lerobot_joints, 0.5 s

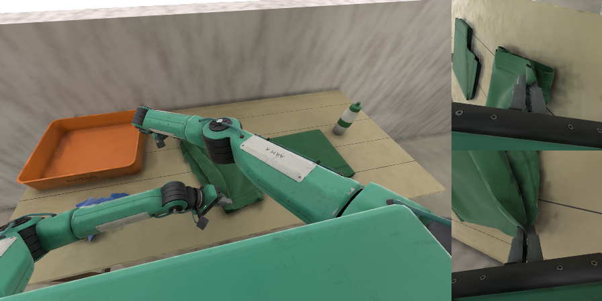R joints 73 -23 -99 23 -125 86 -139, 726 87 45, 27 -45 -85, -14 86 -50, 3. L joints 44 34 -85 121 -129 41 92, 358 -70 43, 0 -77 -64, -16 63 -76, 5. Torso joints 673. Base. Head -12 52. Camera 129 -13 657, 60 -13 -79, -21 -98 0
{"right_j1.pos": 72.8, "right_j2.pos": -23.4, "right_j3.pos": -98.9, "right_j4.pos": 23.1, "right_j5.pos": -125.2, "right_j6.pos": 85.6, "right_j7.pos": -138.5, "right_grip.pos": 3, "left_j1.pos": 43.7, "left_j2.pos": 33.8, "left_j3.pos": -85.2, "left_j4.pos": 121.1, "left_j5.pos": -128.7, "left_j6.pos": 41.1, "left_j7.pos": 91.9, "left_grip.pos": 4, "t1.pos": 673.0, "forward.pos": 0.0, "left.pos": 0.0, "turn_left.pos": 0.0, "pan.pos": -12.0, "tilt.pos": 51.9}

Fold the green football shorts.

{"right_j1.pos": 71.9, "right_j2.pos": -22.8, "right_j3.pos": -94.9, "right_j4.pos": 24.2, "right_j5.pos": -129.8, "right_j6.pos": 86.7, "right_j7.pos": -138.4, "right_grip.pos": 0, "left_j1.pos": 42.0, "left_j2.pos": 36.2, "left_j3.pos": -85.3, "left_j4.pos": 120.2, "left_j5.pos": -125.3, "left_j6.pos": 32.6, "left_j7.pos": 86.4, "left_grip.pos": 4, "t1.pos": 672.7, "forward.pos": 0.0, "left.pos": 0.1, "turn_left.pos": 0.0, "pan.pos": -12.0, "tilt.pos": 51.9}
